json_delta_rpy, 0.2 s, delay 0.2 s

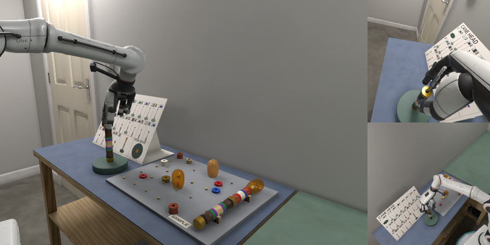R 520 281 185, -24 6 -97, 27 96 -1, 39, tips 21 36 176, 34 96 178, 9 97 178, -14 58 93, -31 56 84. Base. Camera 220 -689 429, 54 80 -24, 83 -56 0

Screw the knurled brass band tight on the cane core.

{"arm": {"position": {"x": 0.6, "y": 0.5, "z": -0.6}, "rotation": {"roll": -0.2, "pitch": 0.3, "yaw": 14.2}, "grip": 0.29}}
